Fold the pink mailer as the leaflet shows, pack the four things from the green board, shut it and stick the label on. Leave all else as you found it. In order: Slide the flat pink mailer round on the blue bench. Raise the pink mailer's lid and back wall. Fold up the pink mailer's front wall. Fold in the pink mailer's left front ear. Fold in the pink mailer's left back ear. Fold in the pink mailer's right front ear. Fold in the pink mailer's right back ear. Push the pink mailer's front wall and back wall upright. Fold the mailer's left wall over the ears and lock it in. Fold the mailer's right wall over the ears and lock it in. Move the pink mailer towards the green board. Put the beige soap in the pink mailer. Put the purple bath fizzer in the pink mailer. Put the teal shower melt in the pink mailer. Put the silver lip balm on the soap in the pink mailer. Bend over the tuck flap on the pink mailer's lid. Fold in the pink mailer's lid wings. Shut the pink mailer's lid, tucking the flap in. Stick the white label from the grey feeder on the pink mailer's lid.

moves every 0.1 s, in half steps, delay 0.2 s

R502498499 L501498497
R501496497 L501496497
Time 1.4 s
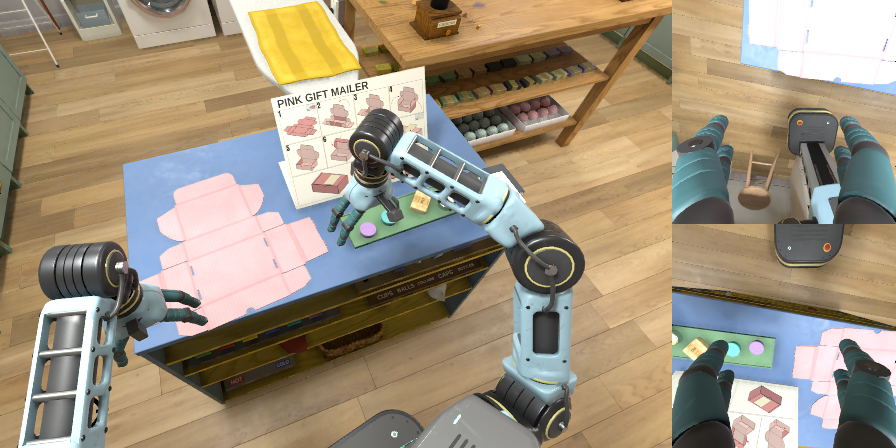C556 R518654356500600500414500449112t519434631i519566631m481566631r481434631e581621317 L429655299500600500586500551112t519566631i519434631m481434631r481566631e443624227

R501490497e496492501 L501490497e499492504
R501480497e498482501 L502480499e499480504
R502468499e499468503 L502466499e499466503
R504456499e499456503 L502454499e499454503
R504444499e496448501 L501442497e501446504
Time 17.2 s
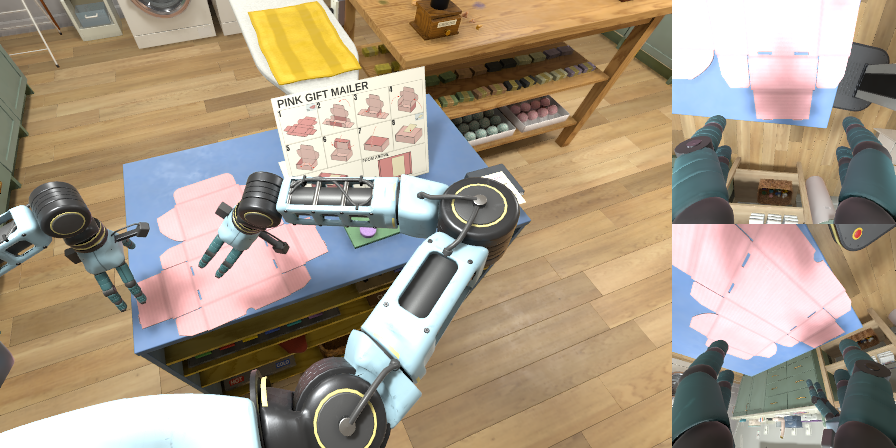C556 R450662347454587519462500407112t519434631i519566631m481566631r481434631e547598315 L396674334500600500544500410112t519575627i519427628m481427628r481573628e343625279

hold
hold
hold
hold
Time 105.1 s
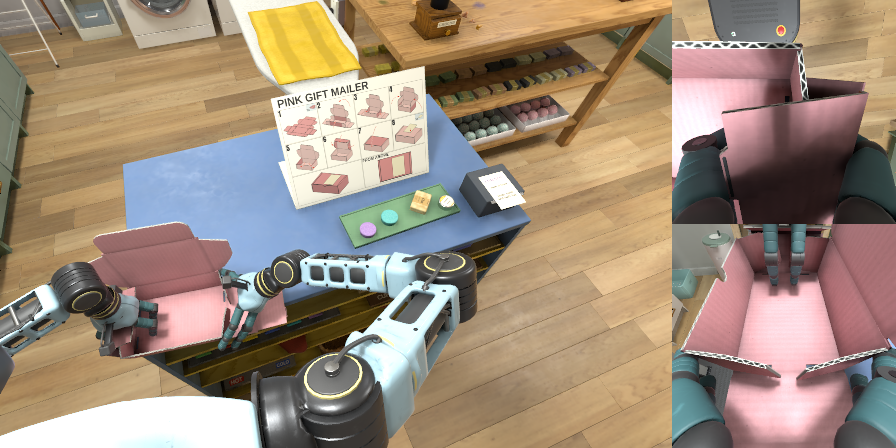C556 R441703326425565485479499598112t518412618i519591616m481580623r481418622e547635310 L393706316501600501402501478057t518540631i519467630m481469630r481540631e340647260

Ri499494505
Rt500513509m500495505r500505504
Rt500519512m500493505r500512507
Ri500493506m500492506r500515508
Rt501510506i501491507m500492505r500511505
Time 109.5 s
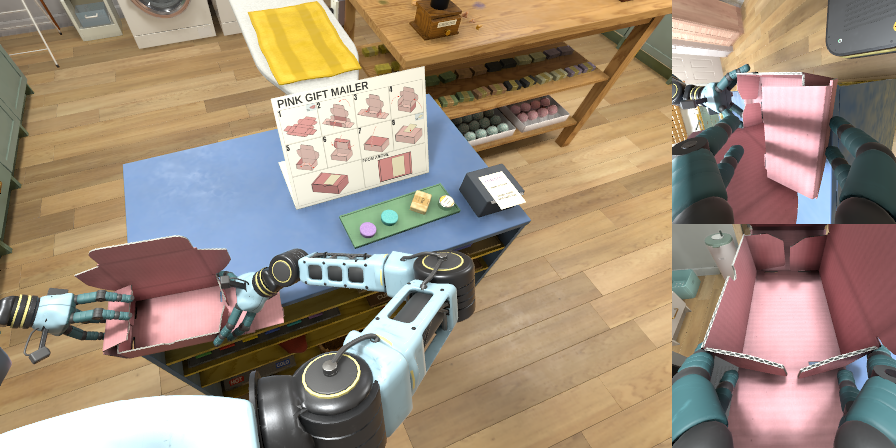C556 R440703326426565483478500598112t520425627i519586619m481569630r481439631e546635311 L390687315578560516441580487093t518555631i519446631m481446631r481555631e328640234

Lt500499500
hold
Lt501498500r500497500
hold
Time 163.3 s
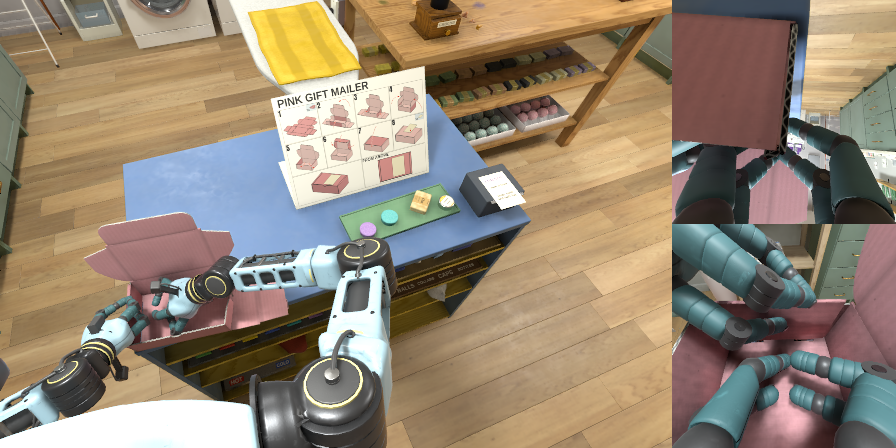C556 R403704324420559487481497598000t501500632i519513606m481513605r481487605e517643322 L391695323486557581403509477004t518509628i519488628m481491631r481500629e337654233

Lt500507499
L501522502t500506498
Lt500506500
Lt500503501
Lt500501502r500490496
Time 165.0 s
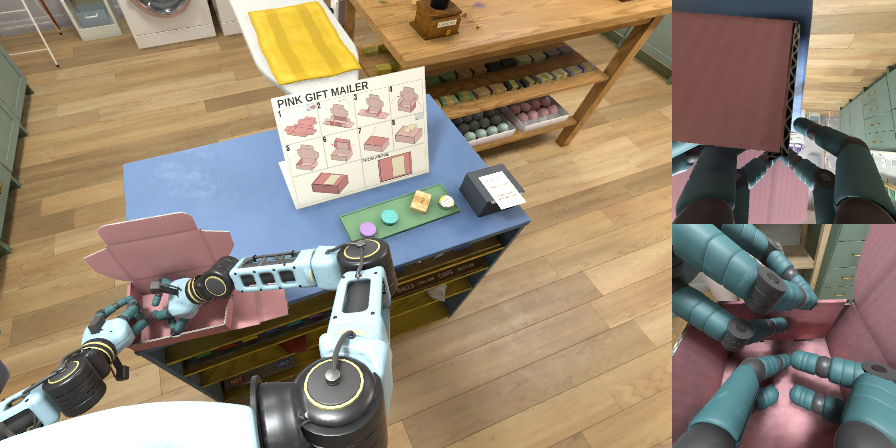C556 R403704324420559487481497598000t501500632i519513606m481513605r481487605e517643322 L391695323486557581403510477012t518517628i519489627m481491631r481501629e338654233

hold
R501494504496500508500 L499524504
R501488504493498517500 L499520504
R504482505491498524500 L499516503
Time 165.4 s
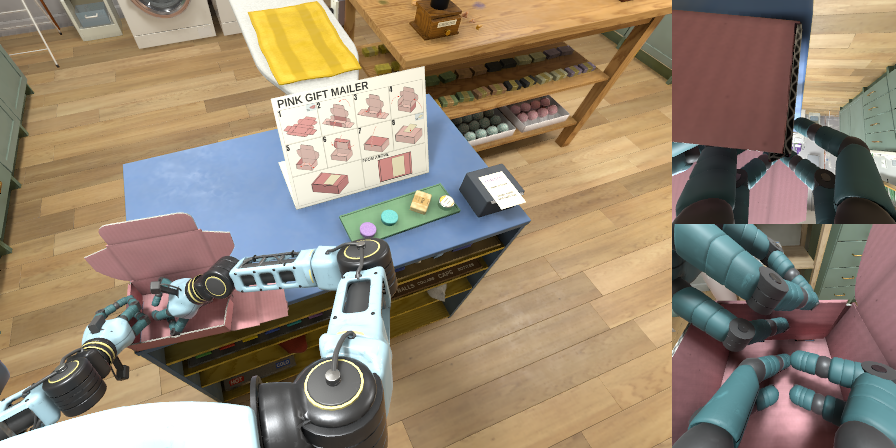C556 R403704324420559487481497598000t501500632i519513606m481513605r481487605e517643322 L391695323486557581403510477012t518517628i519489627m481491631r481500629e338655233

R504482505490498527500 L499514503
R504486505
L499514503
hold
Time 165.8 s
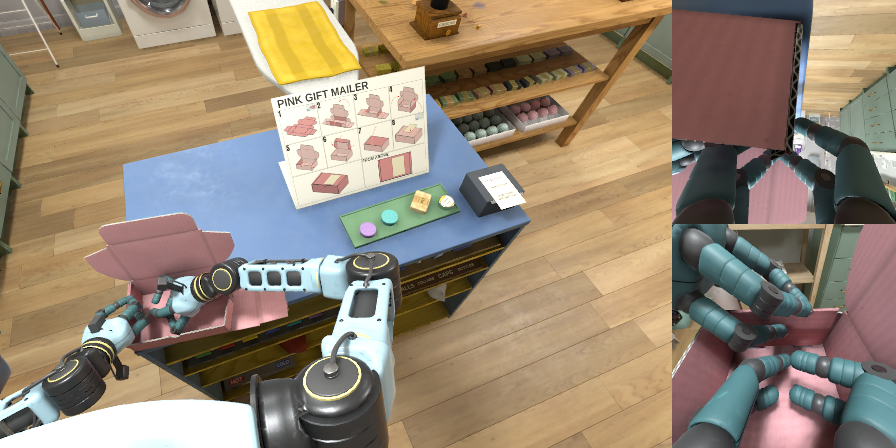C556 R403701324414549483480499598000t501500632i519513606m481513605r481487605e520648318 L391695323486558581403509477012t518517628i519489627m481491631r481501629e337654233

R501500502499500503500
R501500502
hold
hold
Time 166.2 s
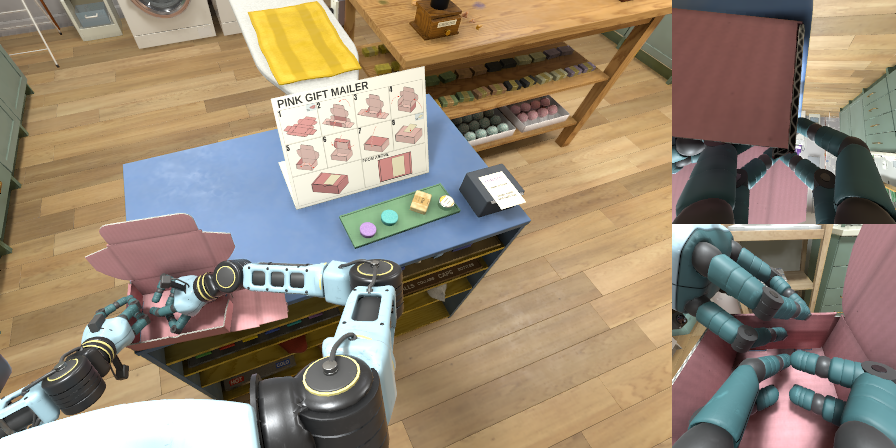C556 R403701324413545483480500598000t501500632i519513606m481512605r481487605e521651316 L391695323487558580403509477012t518517628i519489627m481491631r481501629e337654234

Rt507493503i500495503m500507503r500505503
Rt512491503m500508502
Rt511490502i500492498m500508501r500506503
Rt511493500i500491495m500507500r500506502
Rt507509494i500491494m500505499r500506502
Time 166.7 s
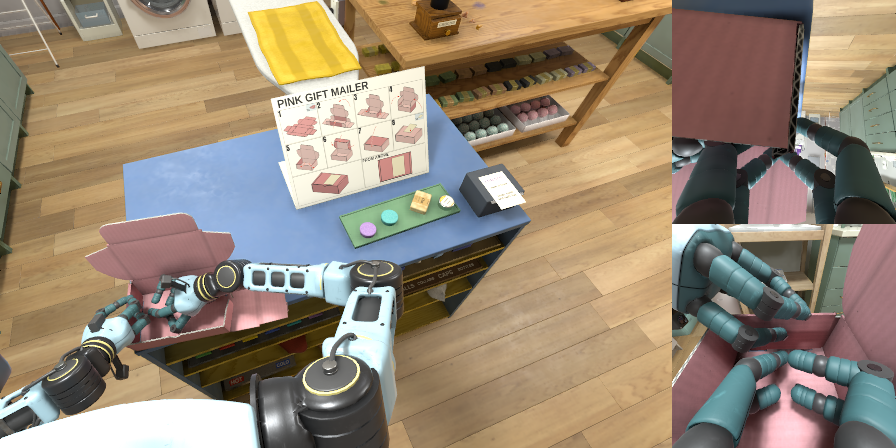C556 R403700324412545482480500598000t509494635i519509608m481516607r481491608e521651315 L391695323487558580403509477012t518517628i519489627m481491631r481501629e337654234

Rt505523488i500492495r500506502
Rt503526484i500492495m500504505r500504502
Rt501520484i500492495m500495503r500502503
Rt500517485i500493496m500495503r500500504
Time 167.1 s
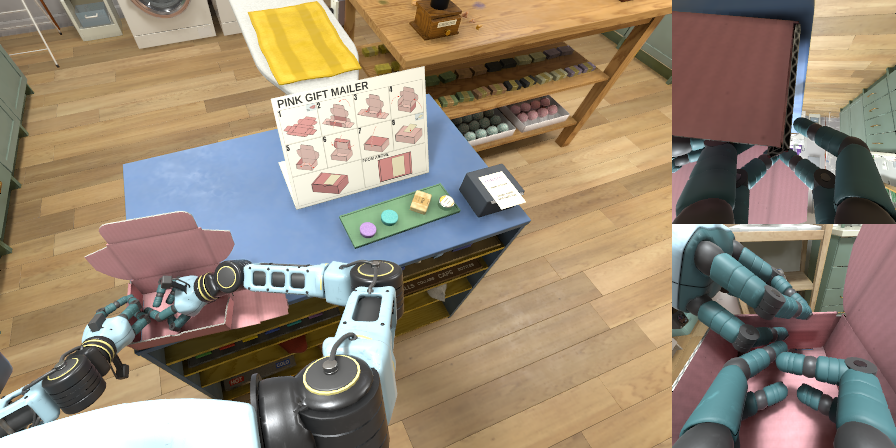C556 R403701324412545483480500598000t517501630i519501603m481520606r481496610e521651315 L391695323487558580403510477012t518517628i519489627m481491631r481501629e337654234

Rt500517484m500495503r500499504
Rt500517484m500495503r500498505
Rt500516483m500494503r500497505
Rt500516483m500494503r500497505
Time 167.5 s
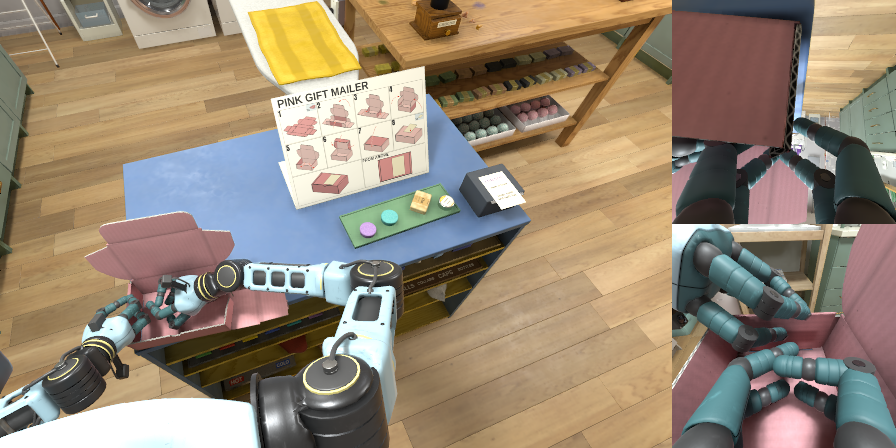C556 R403700325412545483480500598000t518507624i519499597m481517610r481498614e521651315 L391695323487558580403509477012t518517628i519489627m481491631r481501629e337654234

Rt500517483i500494501m500494503r500496505
R502498499t501517482i500494501m500494502r500496504
R516484503i500494500m500494502r500496504 L499512498
R534466508m500495502r500496504 L499510498
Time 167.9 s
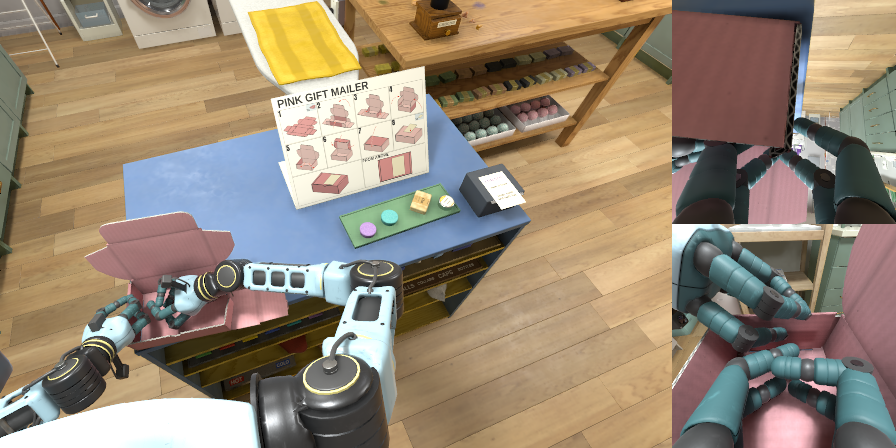C556 R403701325412545482480500598000t518507622i519498596m481510614r481494620e521651315 L391695323487558580403509477012t518517628i519489627m481491631r481501629e337654234

R554444512i500494500m500497503r500496504
R568430514m500500504r500496504
R580424514501498497500m500502504r500496504e579442497
R587424516501498496500m500503504r500495504e582438492
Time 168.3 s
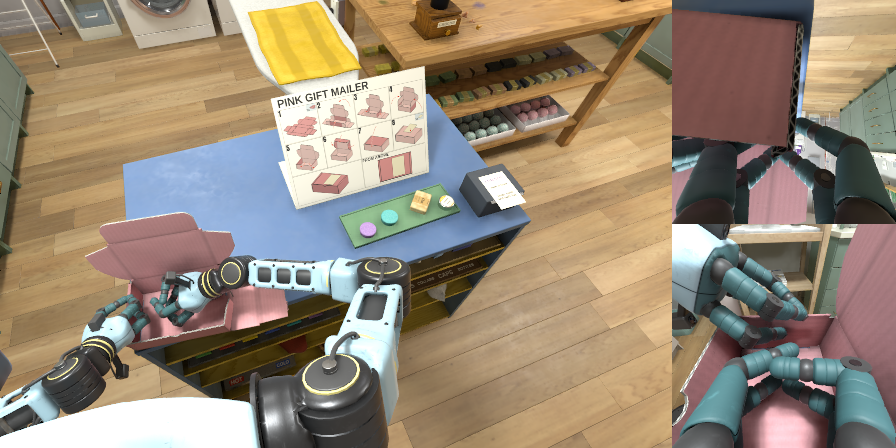C556 R407697326413545483480500598000t519507621i519497596m481505617r481490624e526649316 L391694323487558580403509477012t518517628i519489627m481491631r481501629e337654234

R599440518504498486500m500504504r500495503
R607460519505496475500i500494500m500504504r500495503
R616478521506496467500m500504504
R619492524507494462500m500504504r500497502
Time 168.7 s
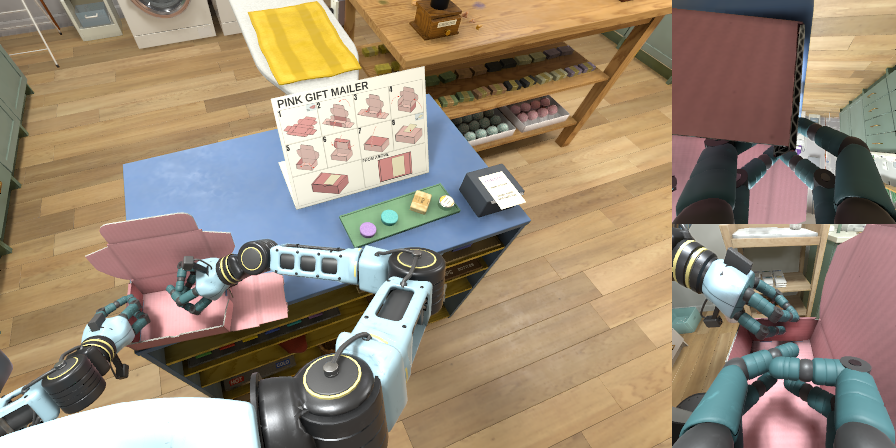C556 R420685328414548483480499598000t519507621i519497596m481508621r481485629e538639315 L391694323487558580403509477011t518517628i519490627m481491631r481501629e337654234

R620504526507494462500m500504504
R616518525506496467500m500504504 Lr500496499
R609540525505496475500m500504503
R598556523m500505503
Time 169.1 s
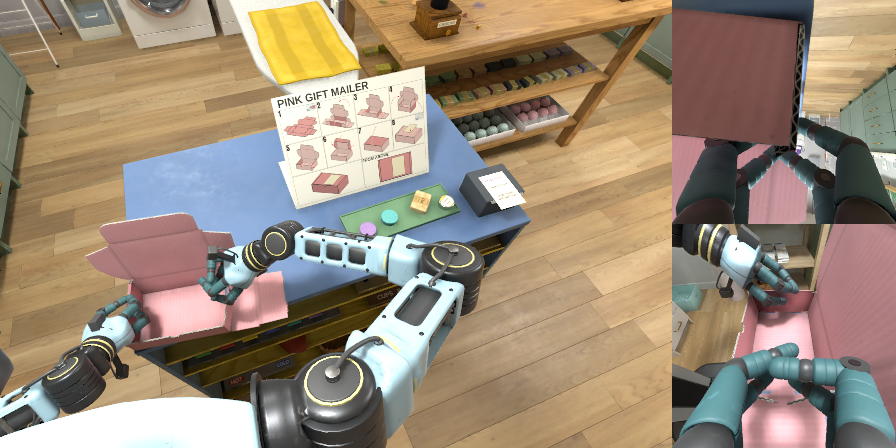C556 R438683332424562483478499598000t519507621i519497596m481512626r481481631e548630312 L391694323487558580403509477011t518517628i519490627m481491631r481501629e337654234

R570550515m500505503
R540532508
R518514503
hold
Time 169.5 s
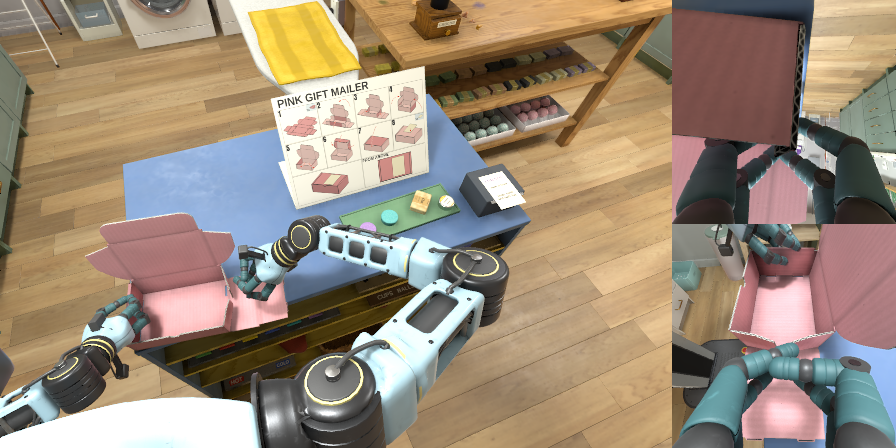C556 R454690335431570484477500597000t519507621i519497596m481517630r481480631e554627307 L391694323487558580403509477011t518517628i519490627m481491632r481501630e337654234

hold
hold
hold
Rt499505497i500502515m500512503r500489503 Lm500507498r500497500
R497500499t499466514i500535534m500537501r500463501
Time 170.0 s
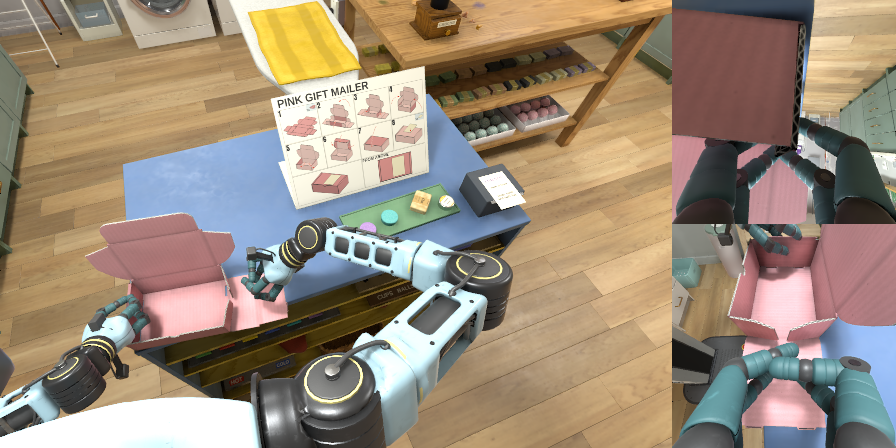C556 R457692336431571483476500597000t519507621i519497596m481520631r481480631e555627306 L391694323487558580403509477011t518517628i519490627m481491632r481501630e337654234

Rt500427509i500573533m500558492r500442492
Rt500413492i500592514m500560483r500440483
Rt500434483i500575489m500546479r500454479 Lm500506498
Rt500462479i500542481
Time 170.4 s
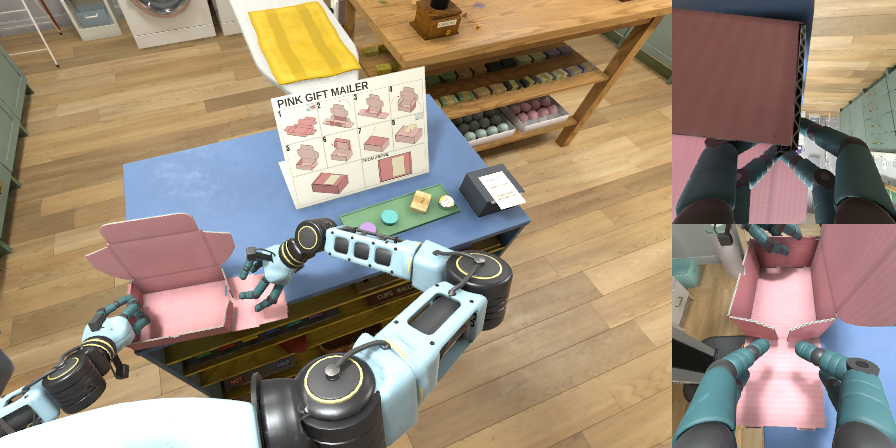C556 R456692336431571483476500597092t519444634i519551632m481569629r481431629e555627306 L391694323487558580403509477011t518517628i519490627m481491632r481501630e337654234

Ri500518487 Lr500498500
hold
R497504499
R490520495500502500500e494502506
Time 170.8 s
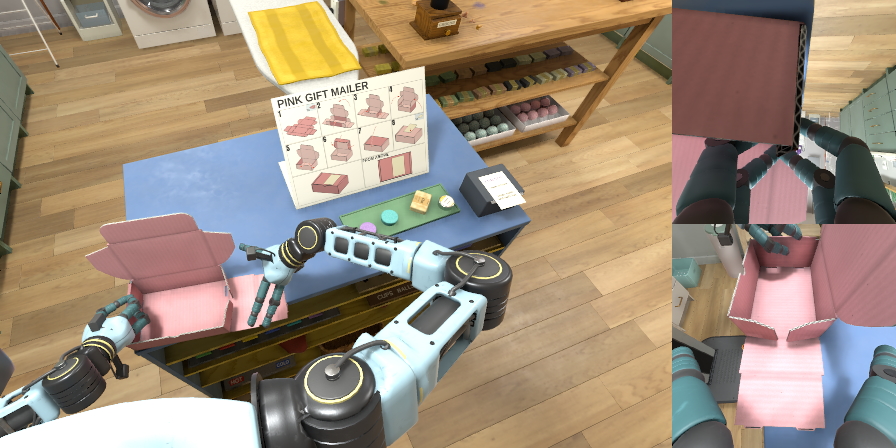C556 R456692336431571483476500597112t518407614i519592615m481593614r481407614e554627306 L391694323486558580403509477011t518517628i519490627m481491632r481501630e337654234

R480536490501504497500
R473548488
R468548487
R464540487501502497500
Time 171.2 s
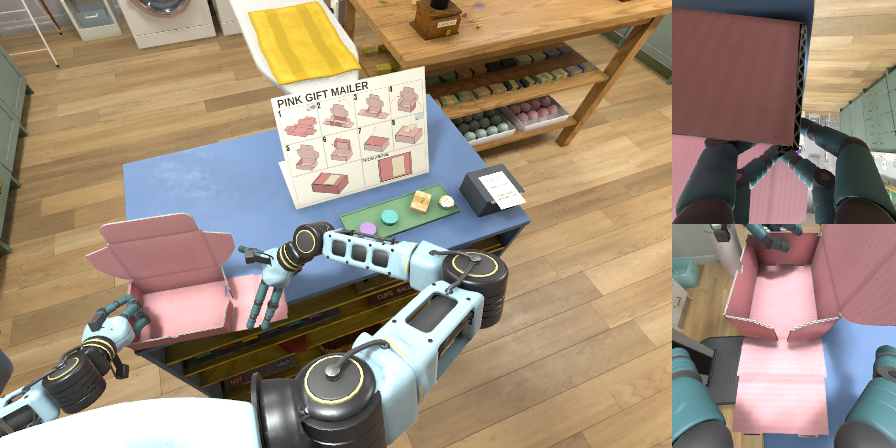C556 R455695335431571484477500597112t518406613i519592615m481594613r481406613e554628307 L391694323486558580403509477011t518517628i519490627m481491632r481501630e337654234

R460530488
R458520488
R456512489
R456508489
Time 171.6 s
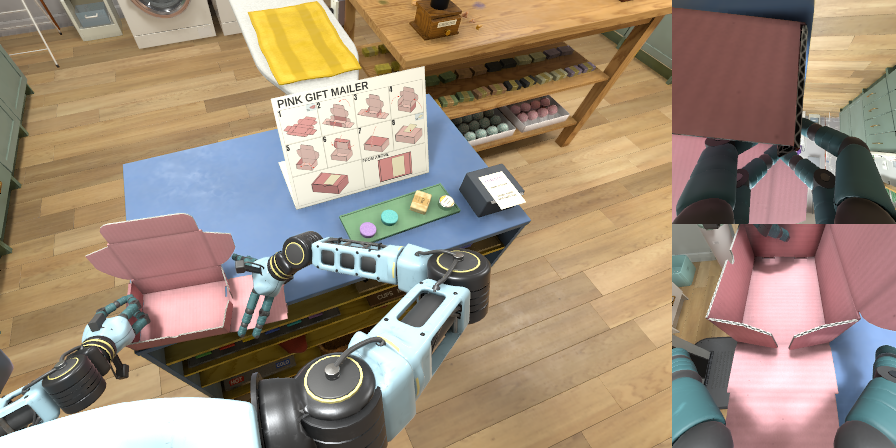C556 R449701333432572485478500598112t518406613i519592615m481594613r481406613e550631309 L391694323486558580403509477011t518517628i519490627m481491632r481501630e337654234

R459504490
R470502493
hold
hold
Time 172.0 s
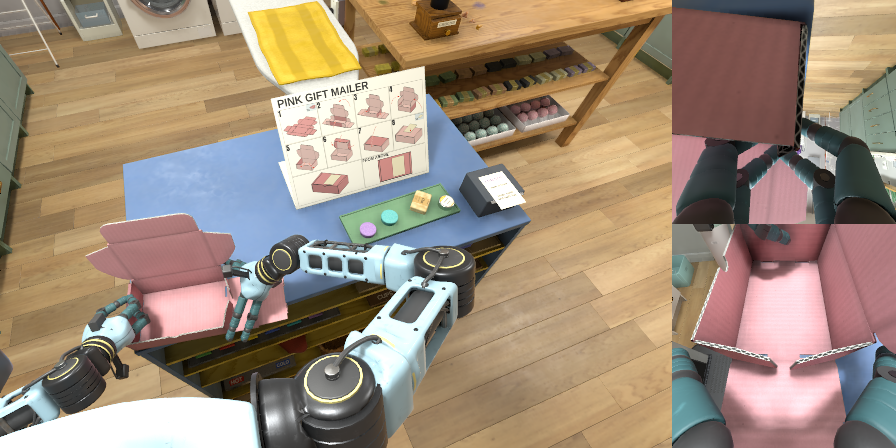C556 R443703332432572485478500598112t518406613i519592615m481594613r481406613e546634312 L391694323486558580403509477011t518517628i519490627m481491632r481501630e337654234

hold
Ri500503498
Ri500503497
Rt500507505i500493505m500493505r500506505
Ri500495504m500496504r500504504
Rt500507506i500487510m500487510r500513510
Rt500517510i500471516m500471516r500529516
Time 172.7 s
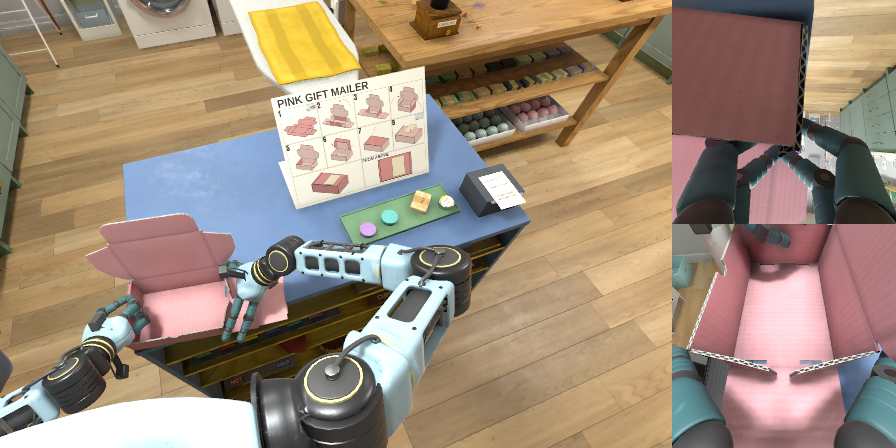C556 R442703331432572486479500598112t518409616i519592615m481592615r481408615e545634313 L391694323486558580403509477011t518517628i519490627m481492632r481501630e337654234

Rt500525513i500458518m500458518r500542518
Rt500522511i500465515m500464513
R496502499t500531510i500459509m500460505r500541505
Rt500527509i500468508m500477502r500524502 L498512501
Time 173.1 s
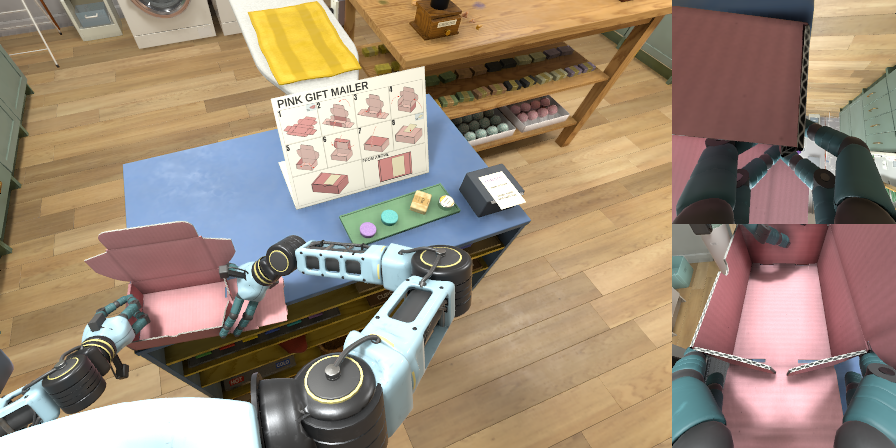C556 R442702332432572486479499598112t518421624i519576626m481569630r481431630e545634313 L391694323486558580403509477011t518517628i519490627m481492632r481502630e337654234

R494502500t500520507i500478507m500497500r500505500
Rt501515506i500484506m500514498r500488498
R494502500t501511505i500489504m500519497r500481496
Rt501509504i500490504m500522496r500480496 Lr500498500
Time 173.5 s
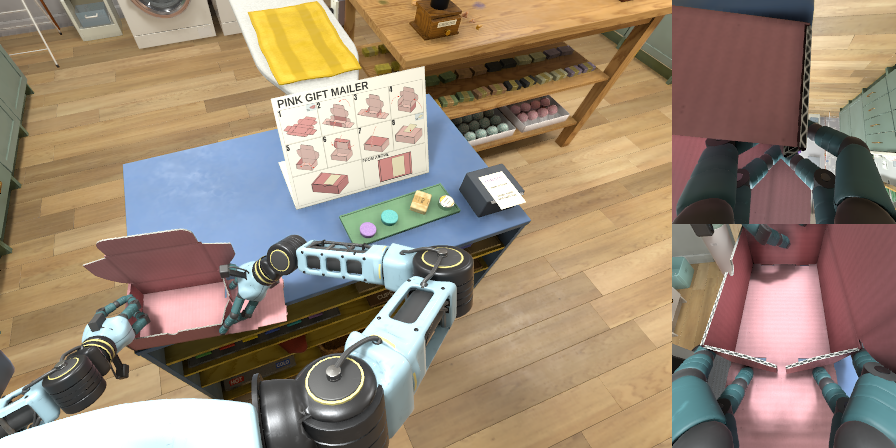C556 R442702331432572485479500598112t518425626i519573627m481541635r481456635e545634313 L391694323486558580403509477010t518517628i519491627m481492632r481502630e337654234

Ri500490504m500514497r500490497
Rt500508504i500491504m500508497r500494498
R494498502t500507504i500492504m500505498r500496499 L499512498
Rt500506504m500505499r500496499
